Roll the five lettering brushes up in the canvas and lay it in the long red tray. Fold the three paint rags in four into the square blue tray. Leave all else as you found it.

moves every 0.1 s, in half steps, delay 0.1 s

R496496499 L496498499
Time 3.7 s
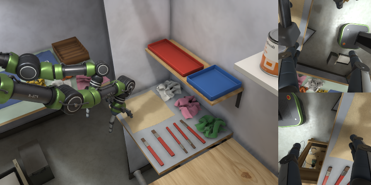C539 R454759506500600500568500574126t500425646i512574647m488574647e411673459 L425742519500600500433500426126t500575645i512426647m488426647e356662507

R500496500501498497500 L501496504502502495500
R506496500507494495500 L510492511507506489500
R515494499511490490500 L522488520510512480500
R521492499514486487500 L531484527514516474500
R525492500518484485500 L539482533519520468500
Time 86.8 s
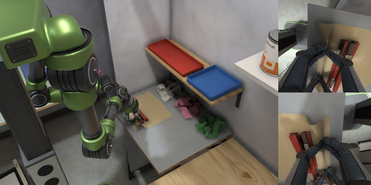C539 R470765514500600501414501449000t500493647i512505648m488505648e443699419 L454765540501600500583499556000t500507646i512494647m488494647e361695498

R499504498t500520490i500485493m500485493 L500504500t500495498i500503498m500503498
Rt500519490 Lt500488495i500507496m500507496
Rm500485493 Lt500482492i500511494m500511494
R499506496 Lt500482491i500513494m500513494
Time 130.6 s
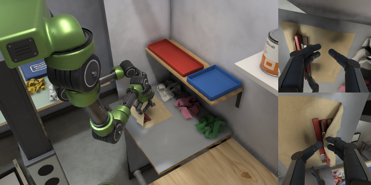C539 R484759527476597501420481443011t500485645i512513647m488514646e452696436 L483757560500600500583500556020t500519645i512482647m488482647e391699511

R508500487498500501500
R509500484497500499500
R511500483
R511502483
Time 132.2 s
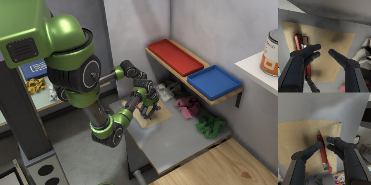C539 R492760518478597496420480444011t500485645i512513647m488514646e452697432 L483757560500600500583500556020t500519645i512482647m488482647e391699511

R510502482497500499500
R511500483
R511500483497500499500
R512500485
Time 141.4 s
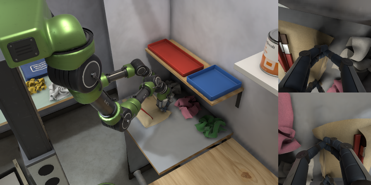C539 R515761533501600501414502448000t500495645i512505647m488505647e460692447 L496759568501600501582499558000t500504645i512500645m488496647e404697518

R486466490501502497500 L484458491501498497500
R486468490501502497500 L483460489501498497500
R483468489501500497500 L480462486
R481470488501500497500 L478462485501500497500
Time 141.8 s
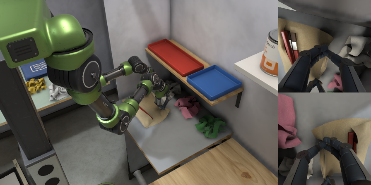C539 R513755532503600502414503449000t500495645i512505647m488505647e458693444 L493753567502600501581497559000t500504645i512500645m488496647e401698516

R478470486501500497500 L475462483503500497500
R478472485501500497500 L473464482
R478474485501500497500 L473466482
R477476483501500497500 L471468483502500499500
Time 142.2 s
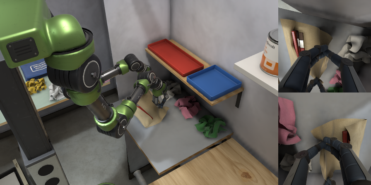C539 R509750530504600503414505449000t500495645i512505647m488505647e455695441 L489746564504600503581495559000t500504645i512500645m488496647e396699513

R475476483501500497500 L468470481501500497500
R474478481501500497500 L467474480
R473480482501500497500 L465476478501500497500
R470482481501500497500 L465478478
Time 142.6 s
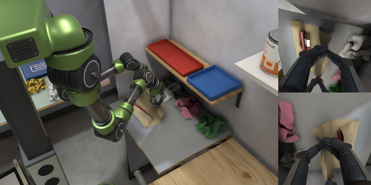C539 R505747527506600503414507449000t500495645i512505647m488505647e453696437 L484742561505600503581494559000t500504645i512500645m488496647e391699511

R470484481 L463480479501500497500
R470486481501500497500 L462482477
R470488481 L462486477501500497500
R470490481501500497500 L460488476
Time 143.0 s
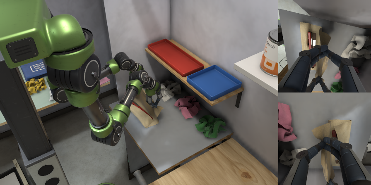C539 R501745525507600504414508449000t500495645i512505647m488505647e450697433 L479740558506600504581493559000t500504645i512500645m488496647e385700507

R469492479501500497500 L460490476501500497500
R469496477 L460492476
R467498478501500497500 L460496476501500497500
R467500480501500497500 L460500476
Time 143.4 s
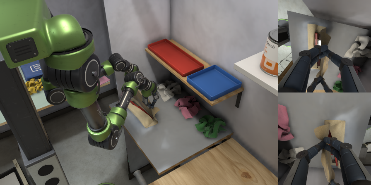C539 R496744522508600505414509449000t500495645i512505647m488505647e448698429 L473739554508600504581491559000t500504645i512500645m488496647e378699504

R467500480 L460502476503500497500
R467504480501500497500 L460504476
R467506480 L460506476
R469508479501500497500 L462510475501500497500
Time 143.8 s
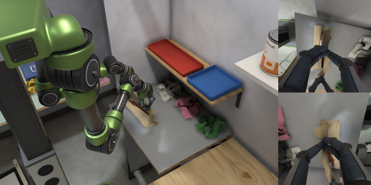C539 R491745519510599506415511449000t500495645i512505647m488505647e446699424 L467740551509599506580489558000t500504645i512500645m488496647e370698501

R469510479501500497500 L462512477
R470512481 L462516477501500497500
R472514480501500497500 L463516479
R473514482 L463518479502500499500
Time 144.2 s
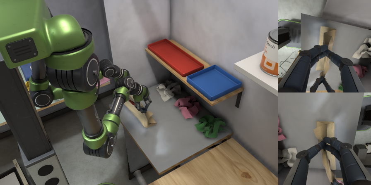C539 R487747516511599506415513449000t500495645i512505647m488505647e444699420 L461742547510599506580488558000t500504645i512500645m488496647e363696498

R475514483501500497500 L467516480502500499500
R478512485 L473514484501500497500
R483508489 L478512486501500497500
R488506491
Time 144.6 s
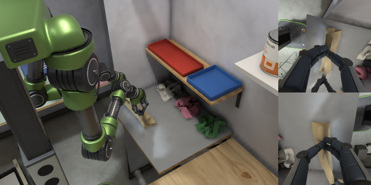C539 R483749514512599507415514449000t500495645i512505647m488505647e443700417 L456745545511599507580487558000t500504645i512500645m488496647e357694495

L492504494
hold
hold
hold
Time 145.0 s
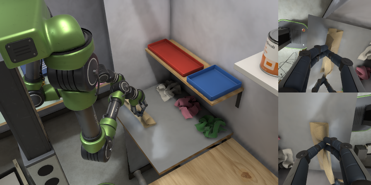C539 R482749513512599507415514449000t500495645i512505647m488505647e443700416 L456745544512599507580486558000t500504645i512500645m488496647e356694495

R499498498
L497498499
hold
hold
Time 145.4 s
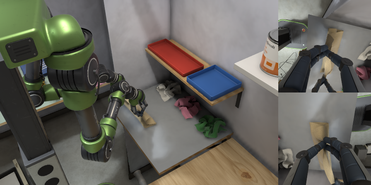C539 R482749513512599507415514449000t500495645i512505647m488505647e443700416 L456745544511599507580487558000t500504645i512500645m488496647e356694495

R496504495 L494504496
R492508494 L489510493
R487514492 L484518491
R483518489502500499500 L481524488
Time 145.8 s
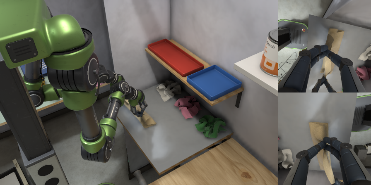C539 R482750513512599507415514449000t500495645i512505647m488505647e443700415 L455747544512599507580486558000t500504645i512500645m488496647e355693495

R483522489 L478528486
R483524489 L481530488
R486526490 L482532490
R488528491 L484534491
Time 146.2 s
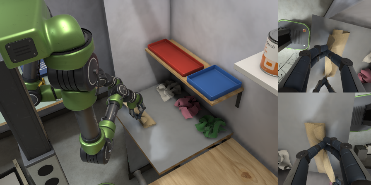C539 R479754511512599508415514449000t500495645i512505647m488505647e443700413 L451752542511599507580487558000t500504645i512500645m488496647e352692494

R491528493 L487534492
R492528494 L489536493
R492530496 L491536493
R495528498 L494538494
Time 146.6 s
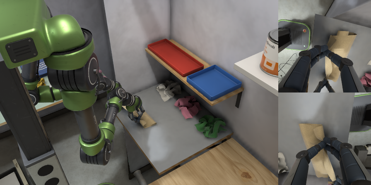C539 R478759511512599508415514449000t500495645i512505647m488505647e443700413 L450757541511599507580487558000t500504645i512500645m488496647e351691493

R497528497 L494536496
R499526498 L497534497
R499522498 L499526498
R500518500 L499522498
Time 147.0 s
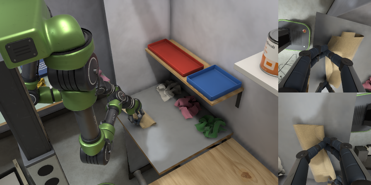C539 R477763511512599508415514449000t500495645i512505647m488505647e443700413 L449763540511599507580487558000t500504645i512500645m488496647e351691494

hold
hold
hold
hold
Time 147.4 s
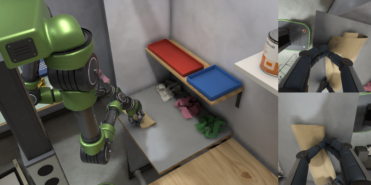C539 R478764511512599508415514449000t500495645i512505647m488505647e443700413 L449765540511599507580486558000t500504645i512500645m488496647e351692494

hold
Lt500480489i500513493m500518491
Rt500511493i500490494m500491494 Lt500489493i500505496m500510494
Rt500497498i500503498m500504498 Lt500504499i500492500m500496498
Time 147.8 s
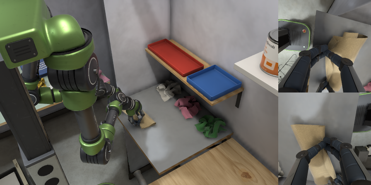C539 R477764511512599508415514449000t500495645i512505647m488505647e443700413 L449765540511599507580486558000t500504645i512500645m488496647e351692494

Rt500487501i500511500m500511500 Lt500514501i500484501m500488499
Rt500486502i500513501m500513501 Lt500515502i500485502m500487500
Ri500510501m500510501
Rt500496500i500504500m500504500 Lt500504500m500495500
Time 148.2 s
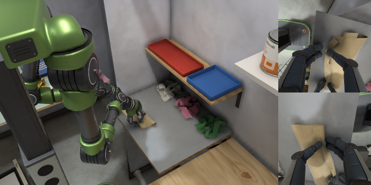C539 R477764511512599508415514449017t500483646i512516647m488517647e443700413 L449765540511599507580487558016t500518646i512485647m488484647e351692494

Li500498500m500499500
hold
hold
hold
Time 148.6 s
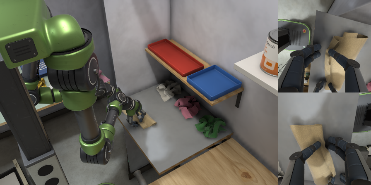C539 R477764511512599508415514449019t500482645i512517647m488517646e443700413 L449765540511599507580487558019t500519645i512483647m488483647e351692494

hold
R497490497 L497492499
R495482498498500501500 L497482497
R497470497 L499470498
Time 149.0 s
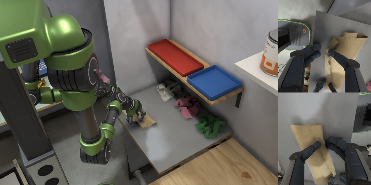C539 R477763511512599507415514449019t500482645i512517647m488517646e443700413 L449764540511599507580486558019t500519645i512483647m488483647e351691494

R499462498497500503500 L502462499498502501500
R504456499 L507456502499502503500
R506456500498500505500 L510456503498500505500
R506458500498500505500 L512456504498500505500
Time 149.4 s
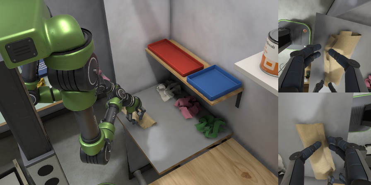C539 R477757511510599506415512449019t500482645i512517647m488517646e443700413 L450757540510599506581488558019t500519645i512483647m488483647e351692494

R507460502498500505500 L512460504498500505500
R506468500497500503500 L510466503
R504474501 L506474500499500503500
R502484499 L502484499
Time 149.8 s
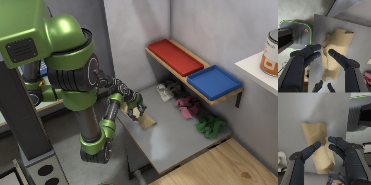C539 R479752511508600505415509449019t500482645i512517647m488517646e443700414 L452752541508600505581490558019t500519645i512483647m488483647e353693495

hold
hold
hold
hold
R504502494498500505500t500496500i500504500m500504500 L503502497497500503500t500504500i500496500m500496500
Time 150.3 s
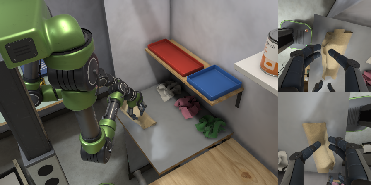C539 R479751511508600504414509449019t500482645i512517647m488517646e443700415 L452751541508600505581491558019t500519645i512483647m488483647e354693495

R509506490496500508500 L508506493496500506500
R517512488493500511500 L513512489494502508500
R522516484494500513500 L517516488493502511500
R526518483493498515500 L518520485494504513500
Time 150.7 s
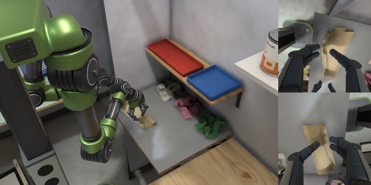C539 R481752509503600501414503449026t500478645i512521647m488521646e443700416 L453752540504600502581495558026t500522645i512479647m488479647e357694497

R527520480493500515500 L520520485492504513500
R523524481492500513500 L517522483492504513500
R515528482493500511500 L516520484493502511500
R507530485 L512524487494502508500
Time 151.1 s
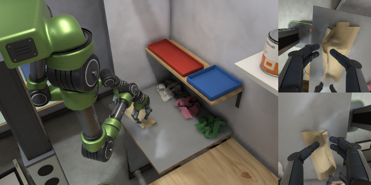C539 R485757506494600497414493449026t500478645i512521647m488521646e444699417 L457756537496600498583505556026t500522645i512479647m488479647e362696500

R500532487 L507526489496500506500
R492532488 L501528491
R483532489 L495528491499500503500
R477526489 L488526491
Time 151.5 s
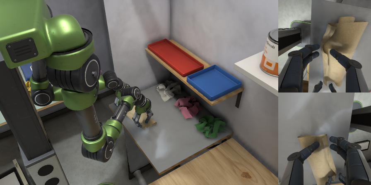C539 R484762505494600496415493448026t500478645i512521647m488521646e444700417 L457761536494600496582507556026t500522645i512479647m488479647e365697501

R471520489 L483522489
R468514492 L477518489
R464508500 L473514490
R464504506 L470508493
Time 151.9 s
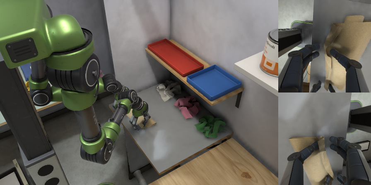C539 R480764504494600496415493449026t500478645i512521647m488521646e443700414 L454764535493600496583508556026t500522645i512479647m488479647e362696500

R464502513 L469504496
R465500514 L468502500
R465500516 L469500502
R465500514 L467500503
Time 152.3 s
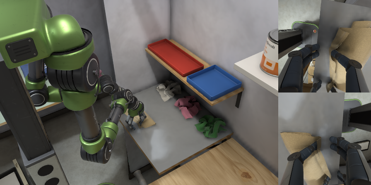C539 R474765506494600496415493449026t500478645i512521647m488521646e443700415 L450765535493600496583508556026t500522645i512479647m488479647e358695498

R463498515 L467498503
R465498514 L467498503
R464498513 L468498505
R466500512 L470498506
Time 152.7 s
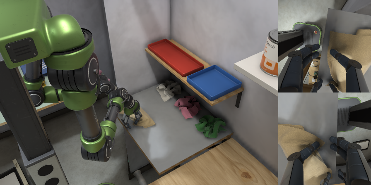C539 R468765509494600496415493449026t500478645i512521647m488521646e443700417 L445765536494600496583508556026t500522645i512479647m488479647e355693495

R466500512 L472500504
R472500510 L476500504
R479498507 L480500503
R487498505
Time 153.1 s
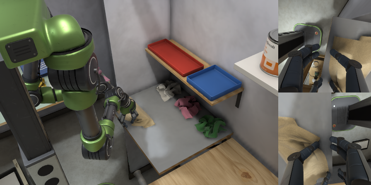C539 R464765510494600496415493449026t500478645i512521647m488521646e443699418 L441765537494600496583508556026t500522645i512479647m488479647e353692493

hold
L497498499
hold
hold
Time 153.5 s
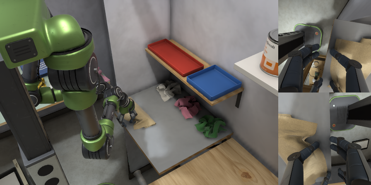C539 R463765511494600496415493449026t500478645i512521647m488521646e443699418 L440765537493600496583508556026t500522645i512479647m488479647e352692492

R499490498t500491500i500509500m500509500 L499490498501500497500t500508500i500491500m500492500
R499482498501500497500t500483500i500517500m500517500 L501480497t500517500i500483500m500483500
R501470497t500476500i500524500m500524500 L504468499502498495500t500524500i500476500m500476500
R501464497502500495500t500474500i500527500m500526500 L506460500502498495500t500526500i500473500m500473500
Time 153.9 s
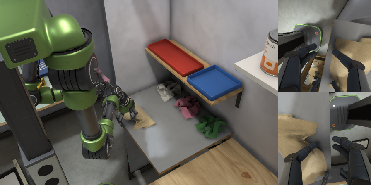C539 R463762511495600497414494449065t500458646i512540647m488540647e443699418 L440761537495600497582506556065t500542646i512460647m488460647e352691492

R506462500t500481500m500519500 L513460502504498494500t500519500
R512462504502500495500 L520462503i500489499
R520466508503498497500 L528468507503498497500
R525470512503498497500 L534472512503498497500
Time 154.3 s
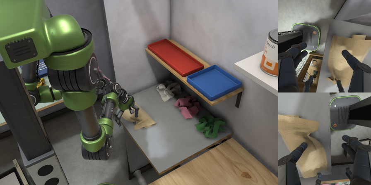C539 R465757512497600498414496448094t500444646i512555647m488554647e443699418 L443756537498600498582503557094t500556646i512445647m488445647e352692493

R531474515503496497500 L539476514
R533476516m500501500 L541478515501498497500
R535480515501496497500 L541482515501498497500
R535484515501498497500 L541484515501498497500
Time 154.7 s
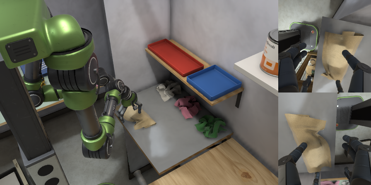C539 R470753514498600499415498447095t500444646i512555647m488555647e444699420 L449753540499600499581501558094t500556646i512445647m488445647e357694495

R536490517501498497500 L541490515501498497500
R536496517501498497500 L541494515501498497500
R536500519 L542500517
R536504519 L541504520
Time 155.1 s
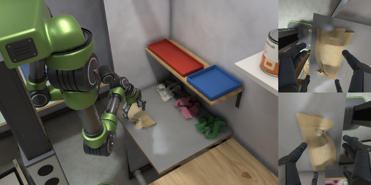C539 R476752517499600500416499446095t500444646i512555647m488555647e445699423 L456752543500600500581500559094t500556646i512445647m488445647e363696498

R536508517500498500500 L541508520
R534508520 L539510520500498500500
R533510516 L538510518
R531508517501498497500 L536508517
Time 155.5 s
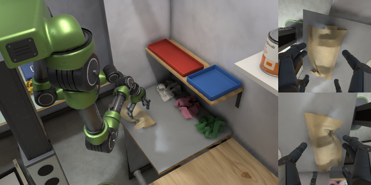C539 R482753521499600499417499445095t500444646i512555647m488555647e446698427 L463753546500600500580500559094t500556646i512445647m488445647e370698501

R525506512 L530506513
R520504510 L522504509
L515502505
R505500502
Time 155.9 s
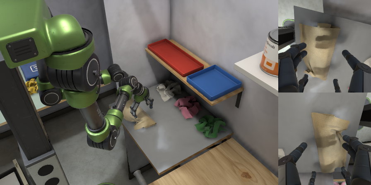C539 R486754523500600500417500444095t500444646i512555647m488555647e447698430 L467754549500600500580500560094t500556646i512445647m488445647e374699503

hold
R499500498
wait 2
R497506499 L497504499
R496512501 L496512501
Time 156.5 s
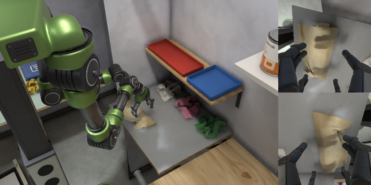C539 R486755523500600500417500444095t500444646i512555647m488555647e447698430 L467755549500600500580500560094t500556646i512445647m488445647e374699503

R494522502 L494522502
R493526505 L493528505
R493530505 L493532505
R493532505 L495532504
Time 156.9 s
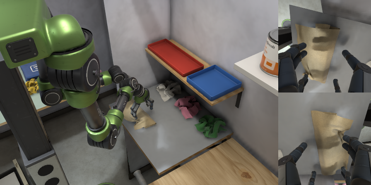C539 R485759524500600500417500444095t500444646i512555647m488555647e447698431 L467759550500600500580500560094t500556646i512445647m488445647e374699503

R494532502 L494532502
R496530501 L496528499
R497526499 L497524499
R497520499 L497518499
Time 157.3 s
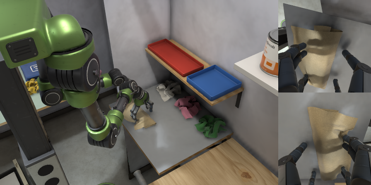C539 R484764524500600500417500444095t500444646i512555647m488555647e447698432 L466764550500600500580500560094t500556646i512445647m488445647e374699503

L499512498
hold
hold
hold
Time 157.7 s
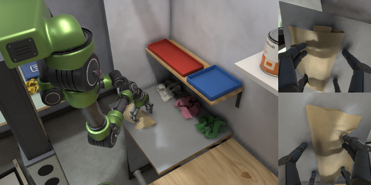C539 R484765524500600500417500444095t500444646i512555647m488555647e447698432 L466765550500600500580500560094t500556646i512445646m488445647e374699503

R499500498t500504500i500497500m500497500 Lt500497500i500504500m500504500
Ri500496500m500496500 Lt500496500i500505500
Rt500505500m500496500 Lt500496500i500505500m500504500
Rt500505500i500496500m500496500 Lt500496500i500505500m500504500
Rt500505500i500496500m500496500 Lt500496500i500505500m500505500
Rt500505500i500496500m500495500 Lt500495500i500505500
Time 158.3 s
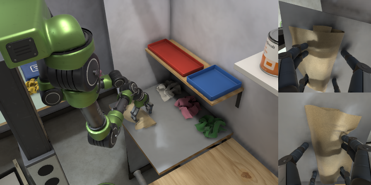C539 R484765524500600500417500444084t500450646i512551647m488551647e447698432 L466765550500600500580500560084t500552646i512451646m488450647e374699503

Rt500505500i500496500m500495500 Lt500496500i500505500m500505500
Rt500505500i500496500m500495500 Lt500495500i500505500m500505500
Rt500505500i500496500m500495500 Lt500495500i500505500m500505500
Rt500505500i500495500m500495500 Lt500495500i500505500m500505500
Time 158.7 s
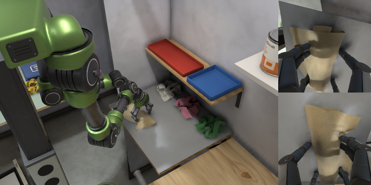C539 R484765524500600500417500444073t500456646i512546647m488545647e447698432 L466765550500600500580500560073t500546646i512457646m488456647e374699503

Rt500505500m500495500 Lt500495500i500505500m500505500
Rt500505500i500495500m500495500 Lt500495500i500505500m500505500
Rt500505500i500495500m500495500 Lt500495500i500505500m500505500
Rt500505500i500495500m500495500 Lt500495500i500505500m500505500
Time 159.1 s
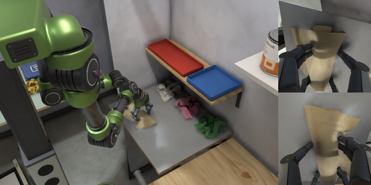C539 R484765524500600500417500444062t500461646i512541647m488539647e447698432 L466765550500600500580500560061t500540646i512462646m488461647e374699503

Rt500505500i500495500m500495500 Lt500495500i500505500m500505500
Rt500505500i500495500m500495500 Lt500495500i500505500m500505500
Rt500505500i500495500m500495500 Lt500495500i500505500m500505500
Rt500505500i500495500 Lt500499500
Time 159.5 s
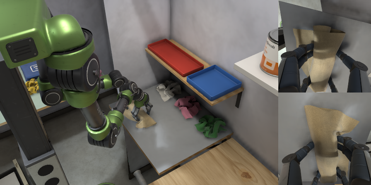C539 R484765524500600500417500444055t500465646i512537647m488537647e447698432 L466765550500600500580500560055t500537646i512465647m488464647e374699503

Rt500501500i500495500 Li500505500m500506500
Li500505500
Ri500494499m500494499 Lt500499500i500505500m500506500
Rt500501499 Lt500499499i500505499m500506499
